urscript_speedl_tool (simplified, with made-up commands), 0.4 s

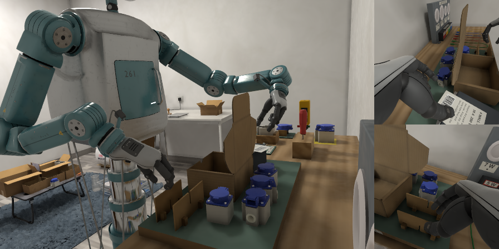R -82 238 582, 26 87 41, 83 1 -55, 29, tips 15 24 124, 21 69 125, 4 69 125. L 252 178 853, -56 83 -7, -19 -4 98, 44, tips 15 -6 124, 15 -87 126, 6 -43 74. Base. Camera 1139, -1 18 98, 100 8 0

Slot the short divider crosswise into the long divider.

right: speedl(in_tool([-0.002, -0.001, 0.022, 0.00, 0.00, 0.00]), a=5)
right: rq_move(176)
right: set_thumb([0.000, 0.000, 0.000])
right: set_index([0.000, 0.000, 0.000])
right: set_middle([0.000, 0.000, 0.000])
left: speedl(in_tool([-0.032, -0.098, 0.033, -0.26, -0.36, 0.62]), a=5)
left: rq_move(138)
left: set_thumb([0.000, 0.000, 0.000])
left: set_index([0.000, 0.000, 0.000])
left: set_middle([0.000, 0.000, 0.000])
set_base([0.000, 0.000, 0.000])
